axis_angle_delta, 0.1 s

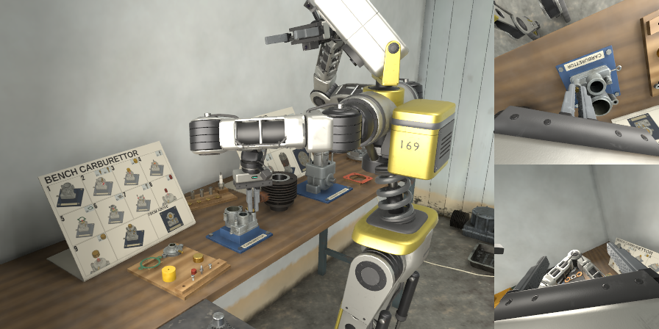R 294 82 1421, 27 96 -7, 95 -27 -15, 110. L 369 129 922, 0 0 -100, 62 79 0, 8. Base. Camera -371 1106 1482, 58 -75 -33, -79 -61 -2

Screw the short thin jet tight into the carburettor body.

left position: 0.0 0.0 0.0; rotation: 0.00 0.00 1.00 1.5; gripper: 2.3
base: 0.0 0.0 0.0
